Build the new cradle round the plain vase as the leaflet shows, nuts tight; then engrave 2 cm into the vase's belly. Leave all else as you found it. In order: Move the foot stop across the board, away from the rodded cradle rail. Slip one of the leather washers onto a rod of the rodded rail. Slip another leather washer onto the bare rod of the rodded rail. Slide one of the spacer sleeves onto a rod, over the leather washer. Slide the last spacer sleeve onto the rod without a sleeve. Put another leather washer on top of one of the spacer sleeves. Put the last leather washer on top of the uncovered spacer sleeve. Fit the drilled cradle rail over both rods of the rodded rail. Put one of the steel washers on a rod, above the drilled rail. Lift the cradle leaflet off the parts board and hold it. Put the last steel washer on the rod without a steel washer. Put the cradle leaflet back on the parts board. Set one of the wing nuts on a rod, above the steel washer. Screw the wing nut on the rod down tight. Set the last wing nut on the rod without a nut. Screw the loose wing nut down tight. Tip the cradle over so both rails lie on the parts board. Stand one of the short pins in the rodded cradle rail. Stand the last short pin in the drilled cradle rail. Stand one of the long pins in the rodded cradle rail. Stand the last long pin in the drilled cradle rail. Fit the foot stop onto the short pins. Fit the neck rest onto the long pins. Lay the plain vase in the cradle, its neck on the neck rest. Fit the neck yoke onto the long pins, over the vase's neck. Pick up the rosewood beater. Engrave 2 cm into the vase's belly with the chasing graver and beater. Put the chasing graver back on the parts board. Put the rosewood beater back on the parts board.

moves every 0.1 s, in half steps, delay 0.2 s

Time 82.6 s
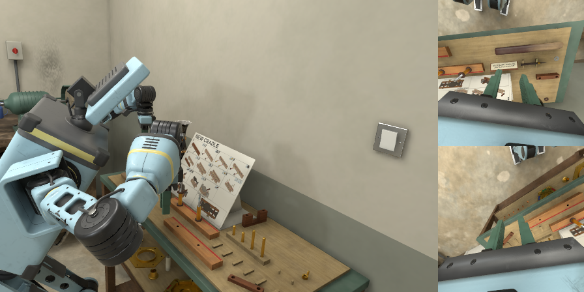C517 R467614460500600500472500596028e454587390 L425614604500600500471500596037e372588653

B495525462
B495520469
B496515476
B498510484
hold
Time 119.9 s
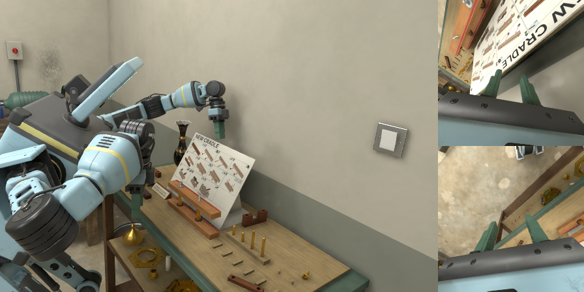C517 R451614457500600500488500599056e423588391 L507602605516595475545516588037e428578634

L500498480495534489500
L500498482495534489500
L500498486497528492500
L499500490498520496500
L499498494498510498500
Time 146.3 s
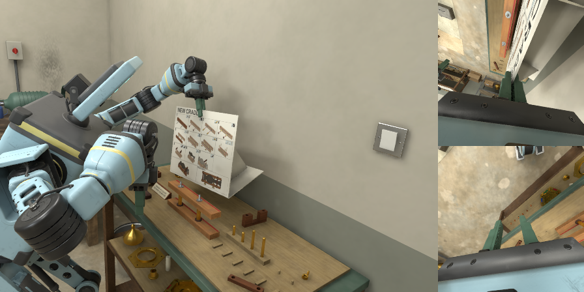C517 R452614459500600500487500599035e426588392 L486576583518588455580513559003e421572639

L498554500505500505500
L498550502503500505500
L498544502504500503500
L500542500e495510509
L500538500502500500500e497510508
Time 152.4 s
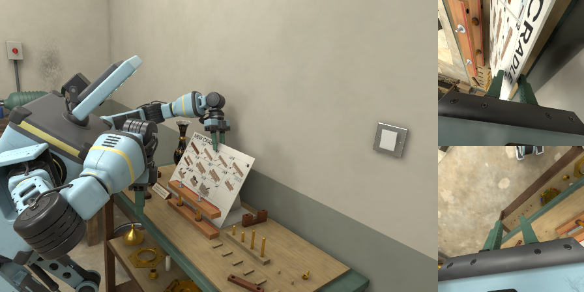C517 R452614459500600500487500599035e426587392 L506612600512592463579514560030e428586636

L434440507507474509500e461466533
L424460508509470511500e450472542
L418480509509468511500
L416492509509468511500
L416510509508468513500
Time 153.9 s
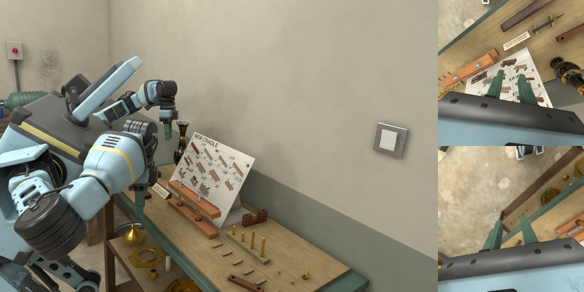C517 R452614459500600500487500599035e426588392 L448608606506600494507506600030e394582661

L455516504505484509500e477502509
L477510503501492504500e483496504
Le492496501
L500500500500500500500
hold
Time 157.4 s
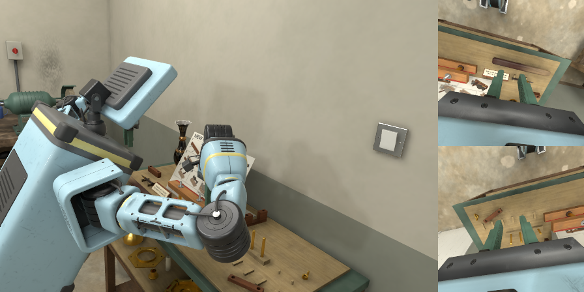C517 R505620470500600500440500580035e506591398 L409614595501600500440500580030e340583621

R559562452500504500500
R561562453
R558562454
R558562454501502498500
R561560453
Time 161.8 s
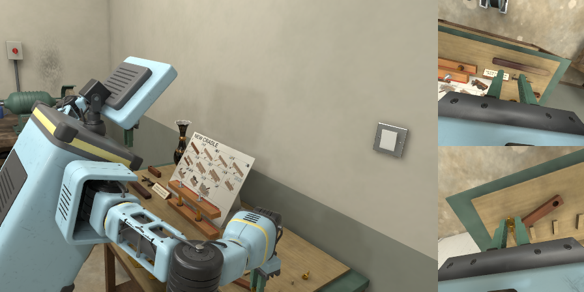C517 R535665449500600500445500583017e495602382 L409614595501600500440500580030e340583621

R458468589500498500500
R458468589
R458466589
R458468589500498500500
R458468589e538488576
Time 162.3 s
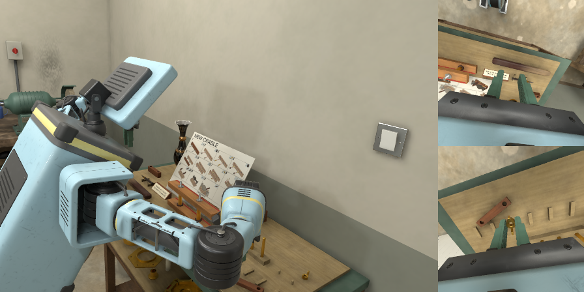C517 R524656473500600499444500583017e505602396 L409614595501600500440500580030e340583621

R458468589502498501500
R458468589
R456468587500498500500
R458466589500498500500
R457466590e513476595
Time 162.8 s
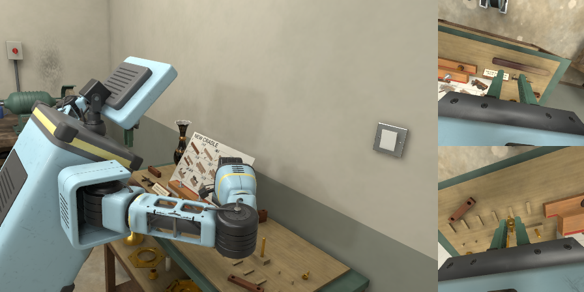C517 R512647497500600500443500582017e515599418 L409614595501600500440500580030e340583621

R458468589500498500500
R458468589
R458468589502498501500
R456468587
R458468586
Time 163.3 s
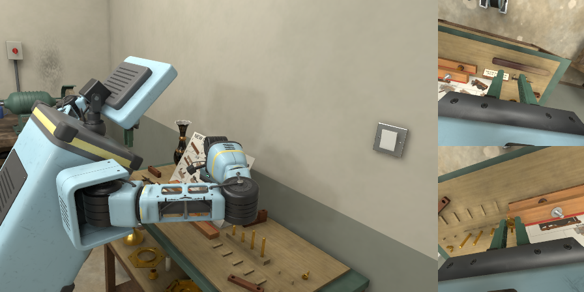C517 R500638522500600499441501581017e518594444 L409614595501600500440500580030e340583621

R461472581501498498500e476472587
R471490561e480482563
R482506537
R494510515
hold
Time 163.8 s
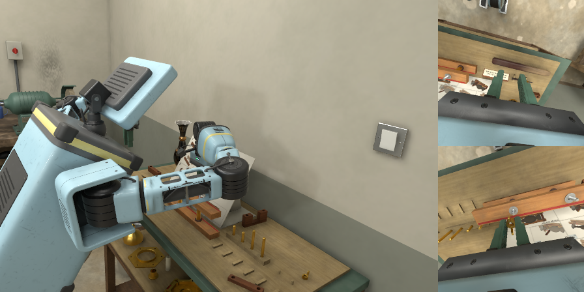C517 R490632541500600499440501580017e513589467 L409614595501600500440500580030e340583621

hold
hold
R498518496
R496534495
R498532496
R500522497
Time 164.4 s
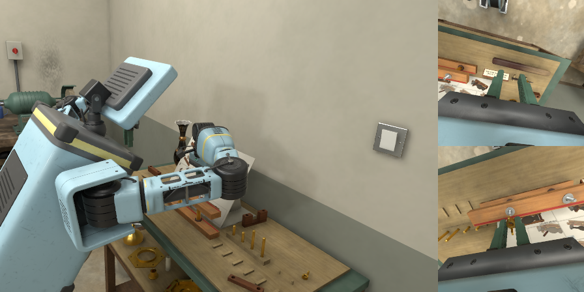C517 R490634542500600500440500580017e513590469 L409614595501600500440500580030e340583621

R498520499
R500520500
R500520500
R500518500
R500512500
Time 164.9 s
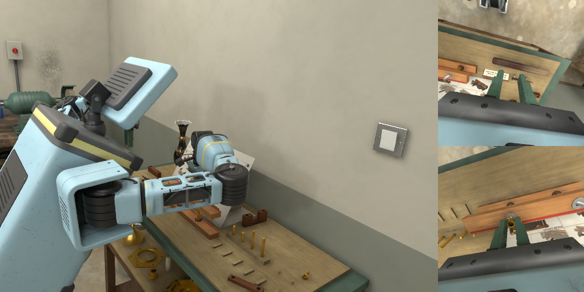C517 R489641542500600500440500580017e514594468 L409614595501600500440500580030e340583621

hold
hold
R500500500500500500513
hold
hold
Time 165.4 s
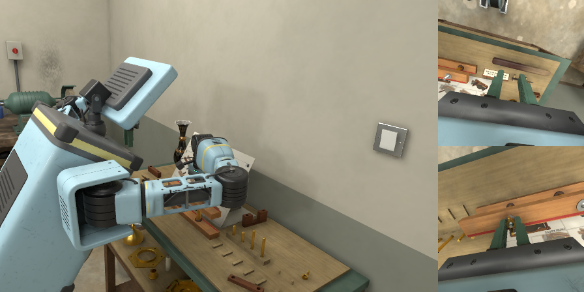C517 R489644542500600500440500580017e514596468 L409614595501600500440500580030e340583621

hold
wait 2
R500500500500500500517 L510504497500508497532
L521510496500518497500
L532514491499526494500
L540518490499532492500
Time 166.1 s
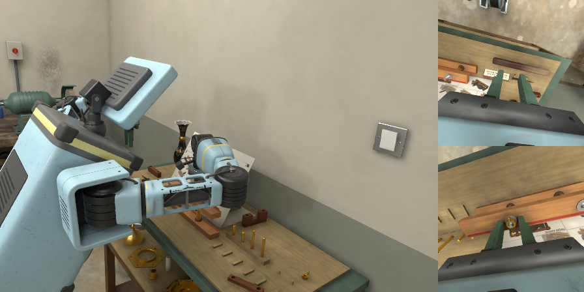C517 R489644542500600500440500580033e514596468 L410614594501600500441501581036e340583621

L543518490499534492500
L541518489500534493500
L541518489499534492500
L541520489499534492500
L542520491500534490500e526502502
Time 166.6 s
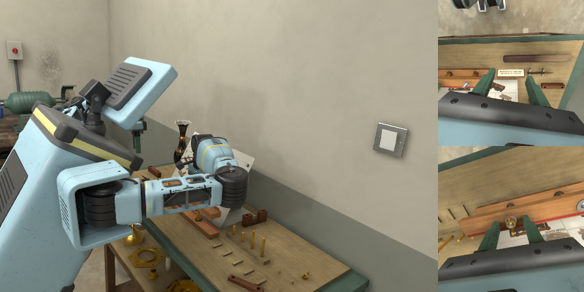C517 R489644542500600500440500580047e514596468 L420618592507600498467504594062e347584622

L541518489500536490500e520500503
L541518489499536492500
L541520489499534492500
L541518489499534492500
L541518489499534492500
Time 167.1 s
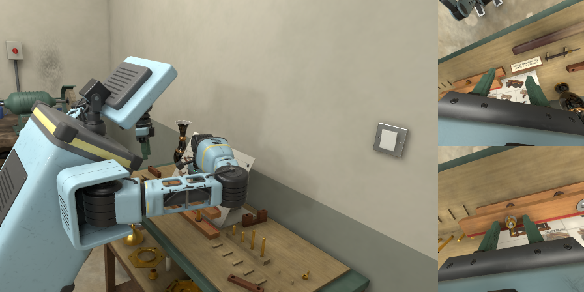C517 R489644542500600500440500580047e514596468 L431624589513599494501506600062e355585623

L541518489499534492500
L540518490499534492500
L540518490499534492500
L540520487500534490500
L540520487502534491500
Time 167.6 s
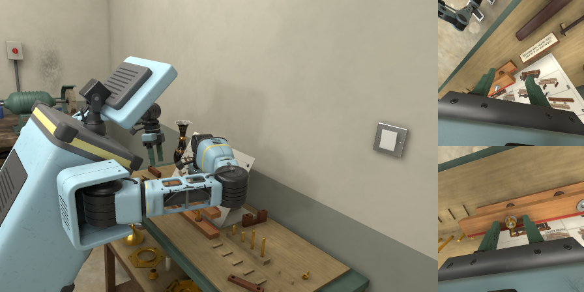C517 R489644542500600500440500580047e514596468 L442629586517598487533507594062e363589624

L541518489500534493500e535508497
L541518489499534492500e534506495
L540518487499534492500
L538518489499534492500
L537518491499532492500
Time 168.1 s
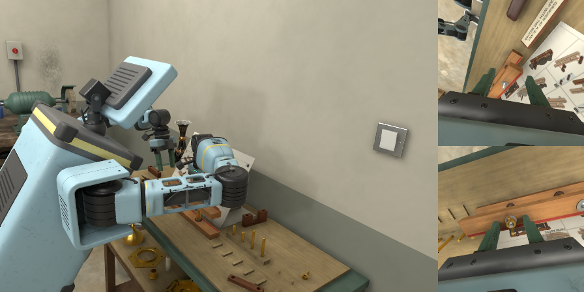C517 R489644542500600500440500580047e514596468 L453634582519596481562503578062e372592623

L526524492499524494500
L516524495501514496500
L507516498
hold
L500500500500500500500
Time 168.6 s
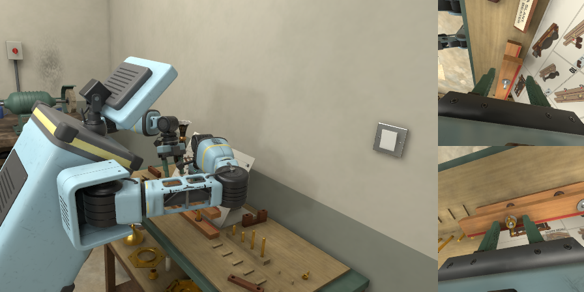C517 R490644542500600500440500580047e514596468 L461639580518595475580500560062e380596622

L500500500
R500500500500504500500 L500502500
R500498500500528500500 L499514494500502500500
R500496500500556500500 L499528492
R500496500500570500500 L499534492500502500500
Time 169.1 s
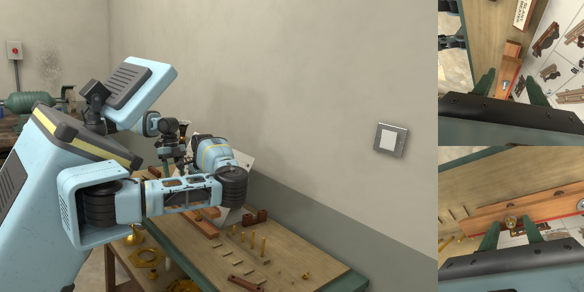C517 R489644542500600500443500582047e514596468 L462641580519595475580500560062e380597622

R500496500500566500500e499488502 L499532494500502500500
R500498500500540500500 L500528497
R500498500500514500500 L500524500
L499516502
hold
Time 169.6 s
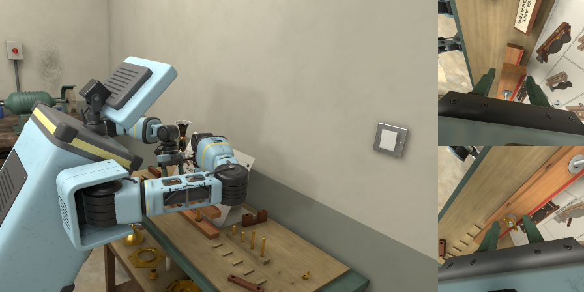C517 R489643542500600500489500599047e514594468 L461649578518595475581500558062e380600622

L500500500
hold
L500500500500500500460
L500500500500500500460
L500500500500500500460
L500500500500500500490
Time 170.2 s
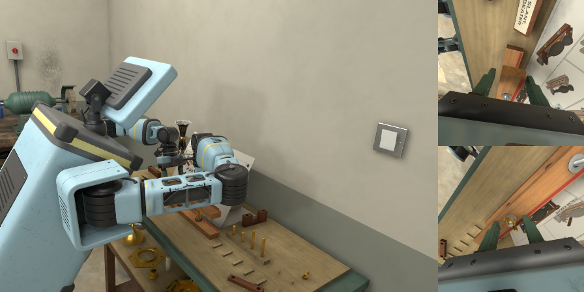C517 R489643542500600500489500599047e514594468 L461650578518595475581500558054e380601622

L500500500500500500490
L500500500500500500490
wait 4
R500502500500540500473
R500502500502578501500
R500502500502590501500
R500500500500592500500
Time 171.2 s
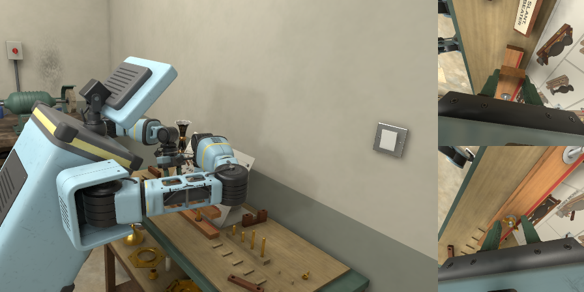C517 R489643542500600500509500600033e514594468 L461650578518595475581500558044e380602622

R500500500500592500500e499492502
R500500500500586500500
R500500500500554500500
R500500500500520500500
hold
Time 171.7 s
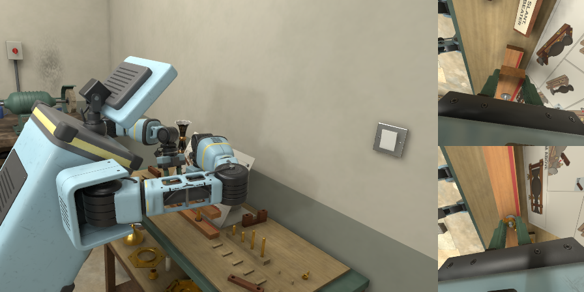C517 R490643542500600500578500563020e514594468 L461650578518595475581500558044e380601622

hold
R500500500500452500526
R500500500500404500500e500498500
R500502500500388500500
R500500500500386500500
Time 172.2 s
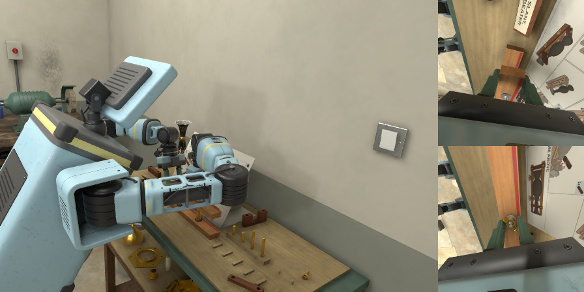C517 R489643542500600500555500583039e514594468 L461650578518595475581500558044e380601622

R500500500500386500500
R500500500498386499500e500502500
R500500500498386499500
R499498502500386500500
R500500500500386500500e500502500
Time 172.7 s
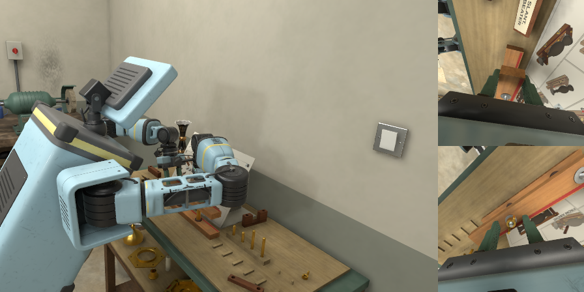C517 R490643542500600500464500593046e514595468 L461650578518595475581500558044e380601622

R500500500500386500500
R500500500500386500500
R500502500500386500500e500498500
R500500500500386500500
R500500500501386498500
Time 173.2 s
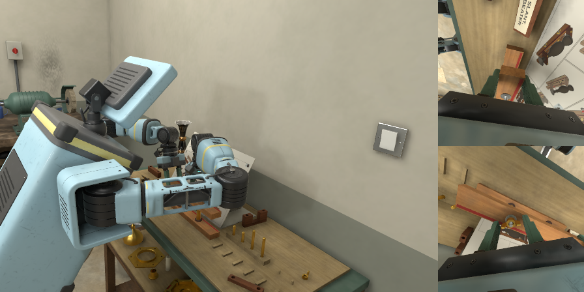C517 R489643542500600500401500513046e514596468 L461650578518595475581500558044e380601622

R500500500501402498500
R500500500498446499500
hold
hold
hold
